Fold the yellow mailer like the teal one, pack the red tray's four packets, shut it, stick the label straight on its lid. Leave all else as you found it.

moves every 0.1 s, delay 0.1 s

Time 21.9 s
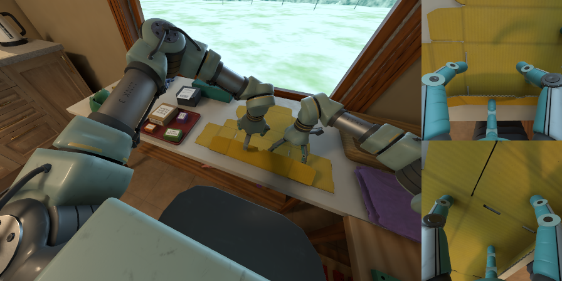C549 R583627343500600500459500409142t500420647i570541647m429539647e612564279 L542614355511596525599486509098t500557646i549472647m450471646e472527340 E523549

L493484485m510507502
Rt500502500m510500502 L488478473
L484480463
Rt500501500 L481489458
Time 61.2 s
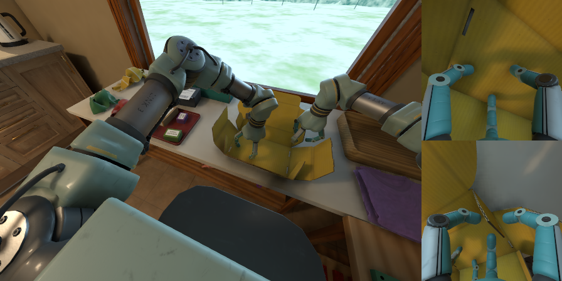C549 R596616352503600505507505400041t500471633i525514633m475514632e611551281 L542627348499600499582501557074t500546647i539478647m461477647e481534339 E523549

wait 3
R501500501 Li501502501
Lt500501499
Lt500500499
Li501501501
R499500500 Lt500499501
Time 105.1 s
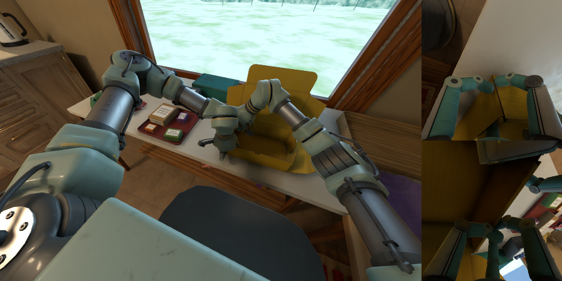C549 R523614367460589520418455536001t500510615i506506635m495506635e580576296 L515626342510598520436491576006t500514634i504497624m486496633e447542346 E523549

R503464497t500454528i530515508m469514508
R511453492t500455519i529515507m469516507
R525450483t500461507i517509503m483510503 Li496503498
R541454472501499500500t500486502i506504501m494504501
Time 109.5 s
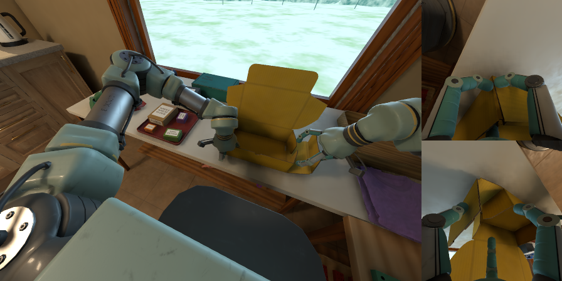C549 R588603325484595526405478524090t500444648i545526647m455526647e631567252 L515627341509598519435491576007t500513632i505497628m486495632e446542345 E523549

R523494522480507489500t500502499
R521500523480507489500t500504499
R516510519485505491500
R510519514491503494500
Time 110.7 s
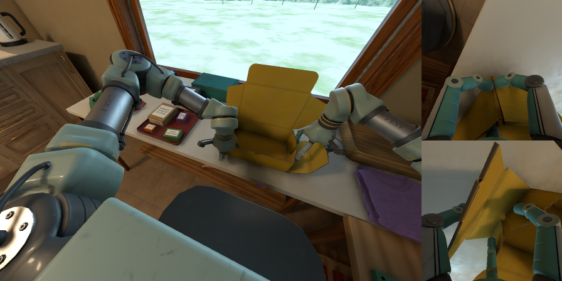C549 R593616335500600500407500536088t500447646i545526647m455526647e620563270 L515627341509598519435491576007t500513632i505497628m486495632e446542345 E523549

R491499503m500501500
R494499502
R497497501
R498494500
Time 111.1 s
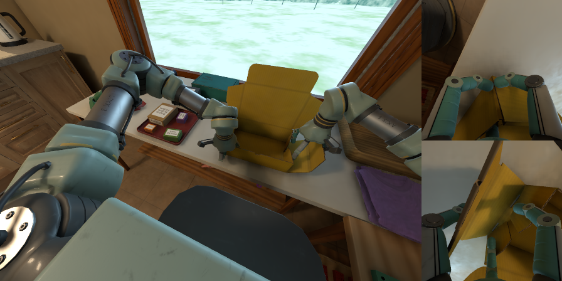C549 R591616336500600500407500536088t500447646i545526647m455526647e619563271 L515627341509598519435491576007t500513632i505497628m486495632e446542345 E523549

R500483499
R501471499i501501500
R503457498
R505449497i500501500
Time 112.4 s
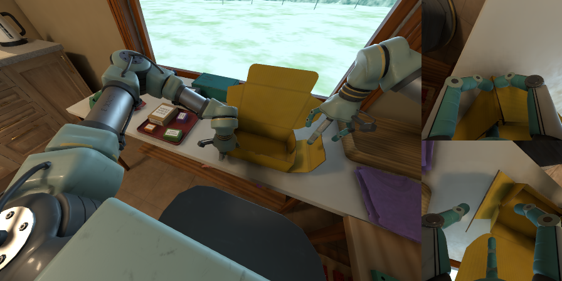C549 R596590333499600502406498535082t500451647i543525647m457525647e621545269 L515627341510598519436491576007t500513632i505497628m486495632e446542345 E523549

R527496475509496509500t500512499i485491498m515491498e530518460
R530499469510496511500t500505499i496498499m504497499e533524451
R528505464511496511500t500505498i496498497m504497497
R524512463512496511500t500505500i493496497m507496497
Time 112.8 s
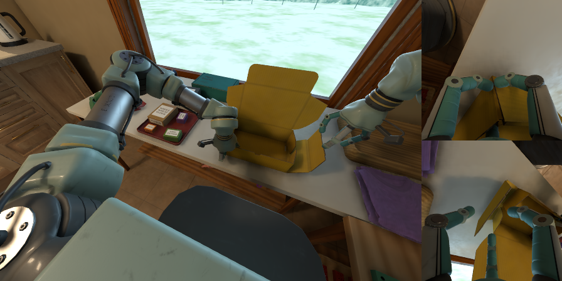C549 R604591325488598512406484530067t500458645i536521645m465520645e631553254 L514627341509598519435491576007t500513632i505497628m486495632e446543345 E523549

R516522464512495512500t500514498i482489493m518490493
R510529467512495512500t500503499i497498499m503499499
R503536474511496512500t500496498i507504501m493504501
R498539481511496511500
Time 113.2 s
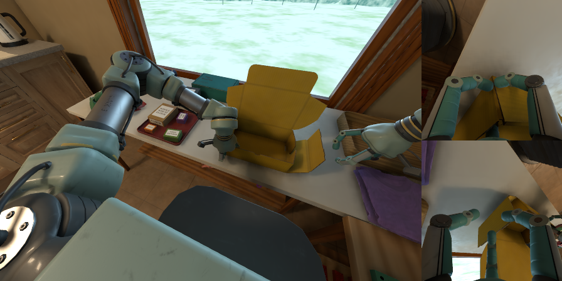C549 R608600314473593525408468521052t500463644i528516642m472517642e638565234 L514627341509598519435491576007t500513632i505497628m486495632e446543345 E523549

R495540488
R492536494504499504500
R487526501502500501500
R482514505503500500500
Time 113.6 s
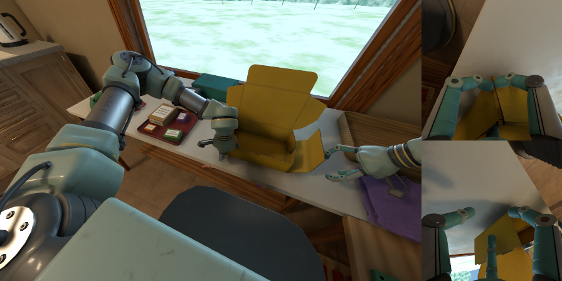C549 R605613312466589531410460517066t500459643i536521644m464521644e638574226 L514627342509598519435491576007t500513632i505497628m486495632e446543345 E523549

R480502506503500499500
R482494506503500498500
R483490505502500498500
R482488506503500499500
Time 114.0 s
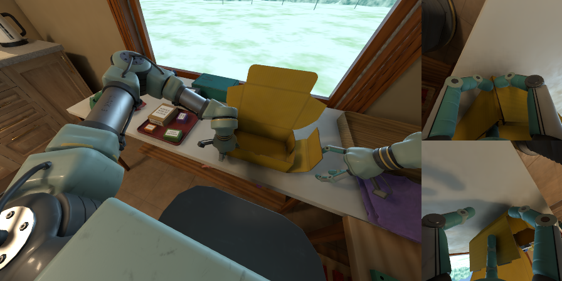C549 R599613314468588534409461516067t500459643i536521644m464521644e637576228 L515627342509598519435491576007t500513632i505497628m486495632e446543345 E523549

R479486507503500499500
R475485508504500499500
R470486510505500498500
R465489512505500498500
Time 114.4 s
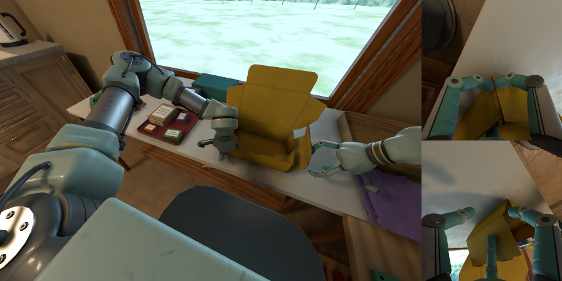C549 R591608317469587538409462514067t500459643i536521644m464520644e636576233 L514627342509598519435491576007t500513632i505497628m486495632e446543345 E523549

R462494513506499498500m500501500
R463498512506499498500
R473500508
Rm501501500
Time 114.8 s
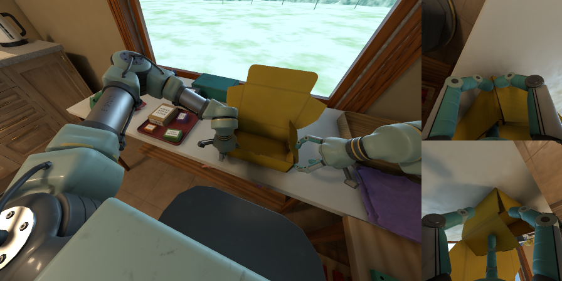C549 R580607321471585543408463511067t500459643i536521644m464520644e633578240 L515627341509598519435491576007t500513632i505497628m486495632e446543345 E523549

hold
hold
hold
R492505503
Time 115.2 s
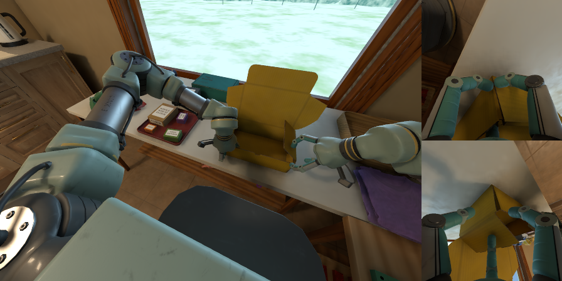C549 R579607321471585543408463511067t500459643i536521644m464521644e633579241 L515627341509598519435491576007t500513632i505497628m486495632e446543345 E523549

R485511507501500500500
R481515513
R484516517500500499500
R490516514500499496500m500501500
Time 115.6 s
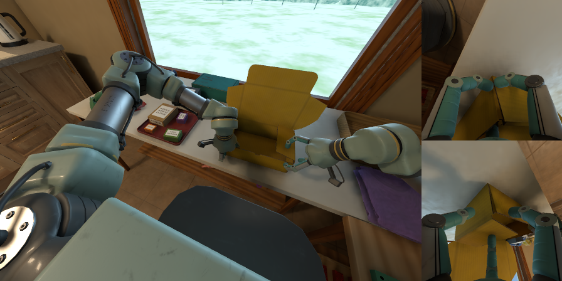C549 R574611325471585544408463510066t500459643i536521644m465521643e630582245 L515627342509598519435491576007t500513632i505497628m486495632e446543345 E523549

R494516508499497491500 Lt500493496i495503496m512505493
R496516503497496486500i499500500m499500500
R496515502494496482500i498499500
R497514503489497481500
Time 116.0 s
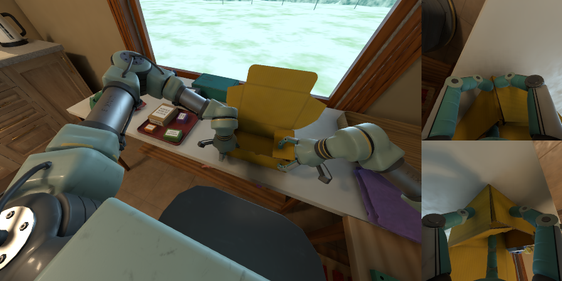C549 R572617327481590541403476508068t500459643i537521644m463522643e628581252 L515627342509598519435491576007t500514632i505497628m486495632e446543345 E523549

R498512503486498483500i498499500m501499500
R499508502488499488500
hold
Ri498499500m502498500
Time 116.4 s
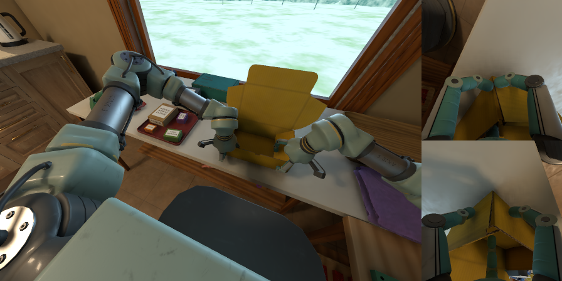C549 R572621328496596528401493508068t500459643i536521644m463522643e624575262 L515627341510598519436491576007t500513632i505497628m486495632e446543345 E523549

hold
Ri498499499
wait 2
R501499499t500505495i500499500m501500500 L500502499t500496498i498501498m507503497
R502499499499500499500t500505494 L500500499500500500500t500501500i499500500m501500500
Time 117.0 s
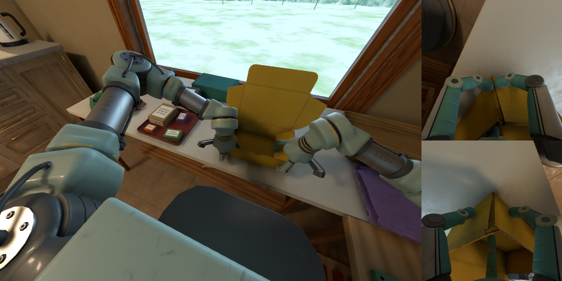C549 R572621328496596528401493508066t500460642i536521643m463521643e623575262 L515627341509598519436491576007t500514632i505497628m486495632e446543345 E523549

R502502498498500498500t500505494i500500501 L500499499t500502500i501499500m499499500
R502505497498500497500t500503500i495497499m505497499 Lt500503500i503498500m498498500
R501507495t500502503i491495498m509494498 Lt500504500i504498500m497497500
R502507494499501498500t500502503i492496498m508495499 L499498498t500507500i510494502m493495500
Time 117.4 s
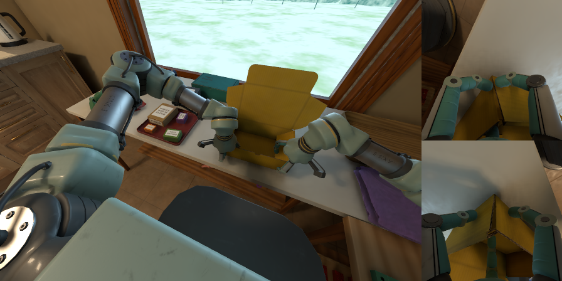C549 R573622327498597526400496508060t500464639i534519643m466520643e623574262 L515627341509598519435491576012t500516632i507495628m484494632e446543344 E523549

R502506494498501498500t500503501m506496499 L499491498i510494503m493494500
R502505494498500497500t500505498i497498499m504497499 L499483497t500504501i509495504m496495501
R502503495498499497500t500503499i496498499m505497498 L499472497i506497503m500498501
R502502495499497497500t500502499 L498463495
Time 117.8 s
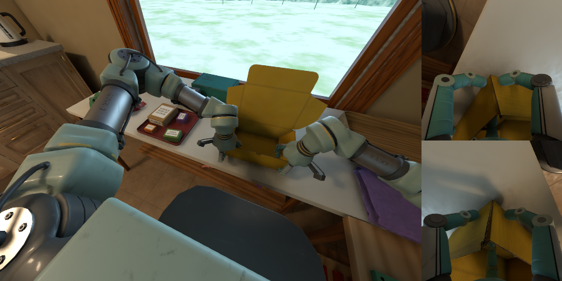C549 R574625325501597524400499508050t500467640i528517641m470517642e623574262 L514621340509598519435491576029t500522633i518490632m479488633e445540344 E523549

R502501495498496497500i496498498m505497498 L497456494i502499501
R502501494498495496500t500503499i497497498m505497498 L497455493
R502500494498495496500t500504498i496497498m505496498 L498467495
R502500494498495496500t500505498i496497498m505496498 L499482497
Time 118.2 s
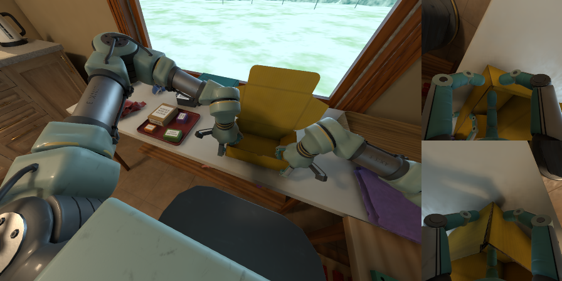C549 R575625323504597522400503503046t500468639i526515640m473516641e623573262 L514609339510598519435491576029t500522633i519489632m480489633e442531342 E523549

R502500495498496497500t500505497m505496497 L499494499i501500500
R503499495498495497500t500505497i496497497m506496497
R502499494499495497500t500505497i495496497m506496497
R502498494499495497500
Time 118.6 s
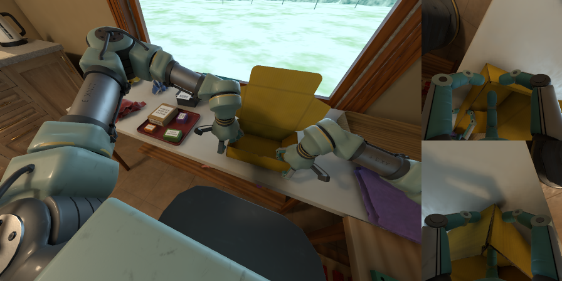C549 R576625321506598520400507496040t500470637i523514638m476514639e624571262 L513607339509598519436491576029t500522633i520489632m480489633e442530342 E523549

R501499495t500505497i496496497m504497497
R501498496499498499500t500505496m504497497
Rt500507494i494495490m507495489 L500499499
R500499498500499499500t500510491
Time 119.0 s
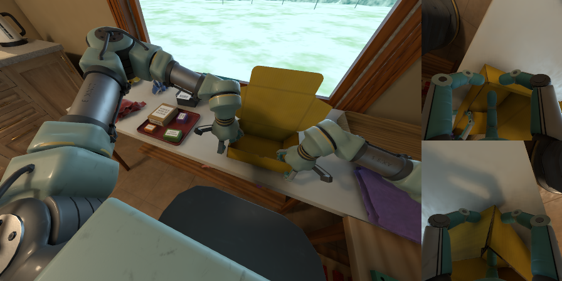C549 R576625320507598519401508493038t500471635i522513636m477513636e624571262 L513607339509598519435491576029t500522633i520489632m480489633e442530342 E523549

R500499499t500513493i493494492m509494492
Ri496495497m505496498
Rt500510496
Rm505495498
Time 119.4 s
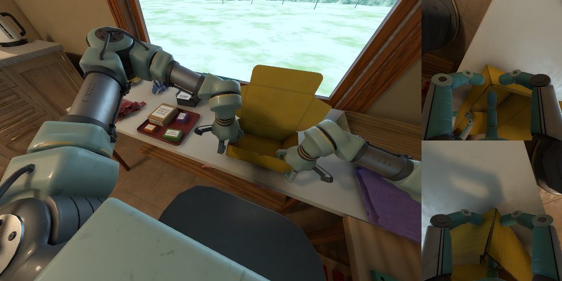C549 R576625320507598520401509493033t500475633i520511631m479514633e624570262 L513608339509598519436491576029t500522633i520489632m480489633e442530342 E523549

Rm505494497
L510492500498498498500t500495500i496502500m504502500e507497499
L529480502493494495500
L549472504489490493500t500495500i496502500m504502500
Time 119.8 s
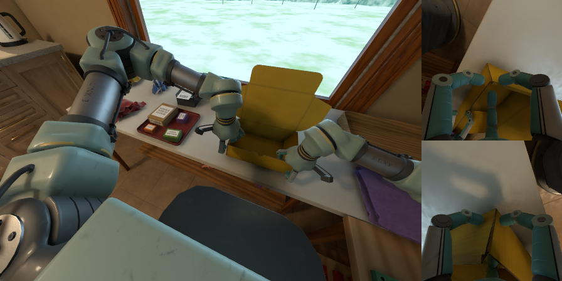C549 R576625320508598520401509493033t500475633i520511631m479514633e624570262 L519603339512598515432497573022t500518633i517490632m483490633e444529342 E523549

Rt500508495i497498499m504493497 L562474504487488491500t500496500i496502500m504503500
L568482503487487491500t500496500i496502500m504503500
L571489503487487490500i496502500m504503500
Rt500508495i496497499m505492497 L572493503487487490500t500496500i496502500m505502500
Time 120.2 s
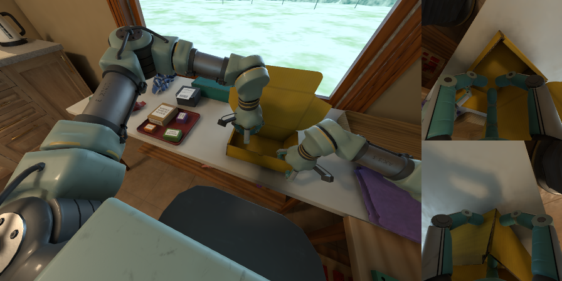C549 R576625320507598520401509493032t500476633i520511632m479514633e624570262 L543598340521598502422515561013t500514633i513493632m487493633e458531342 E523549

Rt500509494i495497498m506492496 L572496502487488490500t500496500i496502500m505502500
Rt500510494m506491496 L571500501487488490500t500495500i496502500m505502500
Ri494496497m507491495 L571504500487488490500t500495500i496503500m505503500
Rt500510494 L570509499487487490500t500495500i496503500m505503500
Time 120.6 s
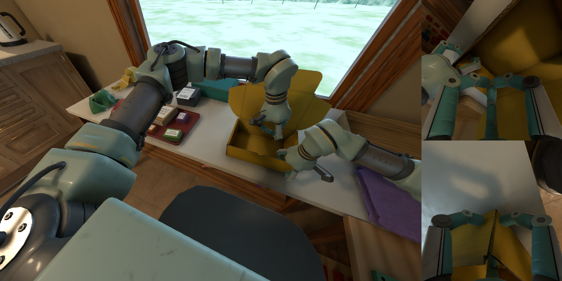C549 R576625320507598520401509493031t500477632i519512632m478514633e624570262 L565598340530595491418531548003t500509633i509495633m492495633e477539340 E523549

L569514498488488490500t500495500i496503500m505503500
Rm508490495 L562518496491490492500i495503500
Rt500508495i497497499m506492496 L549519495t500496497i496502497m504503496
Ri498498499m505493496 L532518495t500495497i495503497m505504496
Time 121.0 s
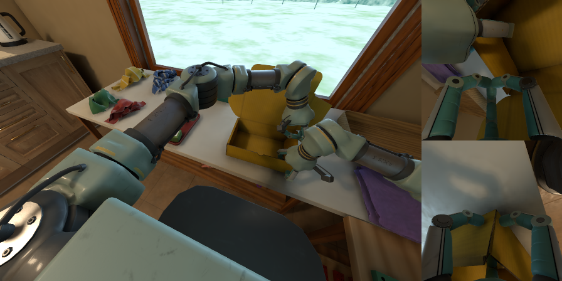C549 R576625320507598520401509493030t500477632i519512632m479513633e624570262 L589604339540590484416543533000t500507634i507496634m494496634e495549333 E523549

Ri498497499 L515517497
Rm505492496 L503516499
Rt500508495 L498513501i496503497
Ri497498499m506492496 L497512500t500495497i494504496m507505495
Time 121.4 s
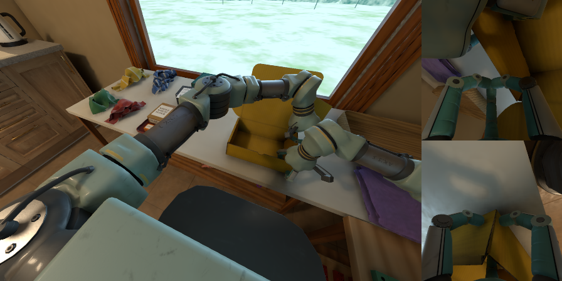C549 R576625320507598520401509493030t500477632i519511632m478512633e624570262 L592608339541590484416544533000t500506633i506496633m494496634e499552331 E523549

Rt500508494 L498513501500500500500t500493494i491506492m511507491
R500498499t500510494i496498499m509492495 L498513501t500492493i488507490m513508488
R500498498i496498499 L498514501i489507491m513508489
R500498497m509491494 L498515501t500493494m512508490
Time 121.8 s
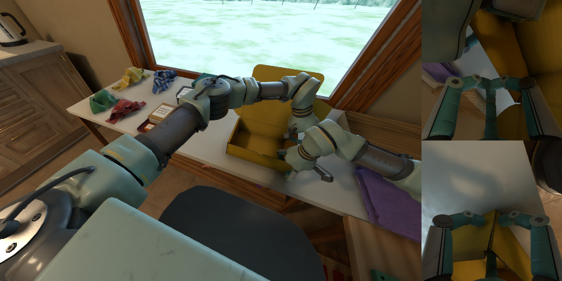C549 R577625321507598520401509493027t500479631i517510632m479511633e624570263 L592609339541590485416543533000t500504632i506495632m495495632e500553332 E523549

R500499496t500510494i495497498m510491494 L498515501t500494495i489507492m511508491
R501499496 L498516501i490507492m511507491
R501499496 L499517500t500495495i490506492
R501499495 L499518500
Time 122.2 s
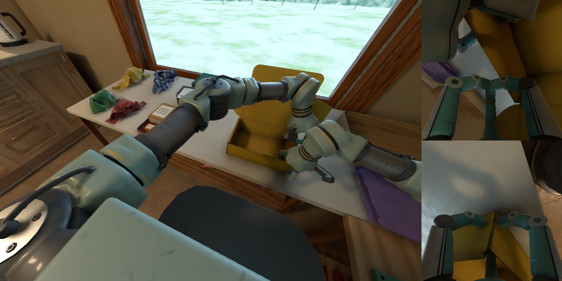C549 R577625320508598520401509493023t500481631i515509632m480510633e625570262 L592609340541590485416543533000t500503631i506494631m494494632e500553332 E523549

R501499495t500510494i496497498m510492494 L499518500t500496496i490506493m511507492
R501500495 L499519501t500497496m510507492
R501500496 L499519501m510506493
R500500496t500509495i497497499m507495496 L499519500t500498497i491506494
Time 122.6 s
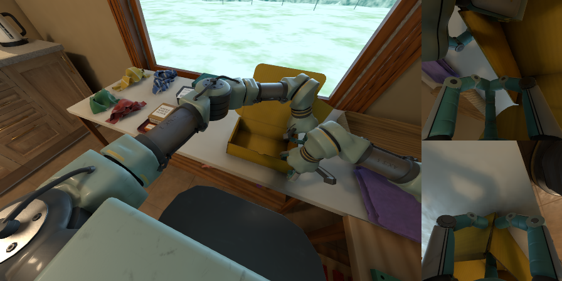C549 R578625319508598520401509493012t500486629i512507630m486506630e626570261 L592610340540590485416543533000t500503630i506494630m494494630e500554332 E523549

Rt500508496m505497498 L499518500i491505494
Rt500508496i498498500m506496497 L499517500t500498497m510505494
Rt500508496i498498500m507495496 Lm509505494
Rt500508496i497498500m508495496
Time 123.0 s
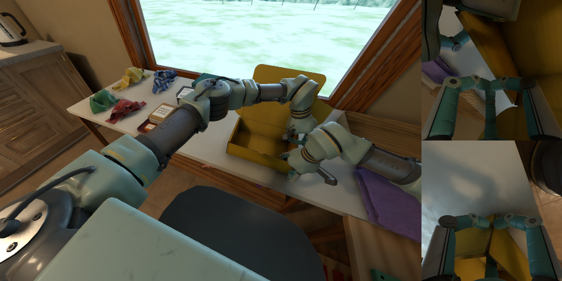C549 R578625318508598520401509493010t500487629i510506631m486507632e626570261 L592611340540590485416543533000t500504629i507494629m494494630e500554332 E523549

Rm508494495 Lt500499497i491504495m509504494
Rt500509495m509494494 Lt500499498
Li492504496
Li492503496m509503495
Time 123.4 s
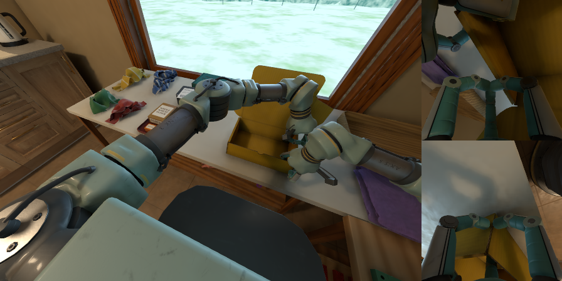C549 R578624318508598520401509493009t500488630i510506632m487507633e626570261 L592611340540590485416543533000t500504628i507494628m494494629e500554332 E523549

Lt500499498
Rt500506496m507495495 L498512500499502499500m508503495
R499500499t500502499i499499500m502498499 L489498502502508500500
R500499499500500500500t500499500i501500500m499500500 L477482504505515502500m508503496
Rt500497500i502501500m498501500 L459469506508521502500
Rt500496500i503502500m496502500 L445459506510524502500t500502500i497499500m504500499
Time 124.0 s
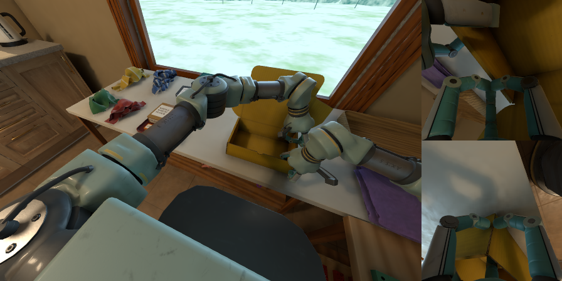C549 R577625317507598520401509493011t500487630i510506632m486508633e625570259 L585607340536592484420539546000t500506629i506495629m494495629e494550334 E523549

Rt500495500i504503500m496502500 L433463505511526503500t500508503i505494504m495494503
R498497498t500493502i508505501m494503500 L428470505511527504500t500506503i504495504m496495503
R499492498t500494502m496502500 L426478506511527505500
R499484498 L426483506511527505500i502500501m498499501
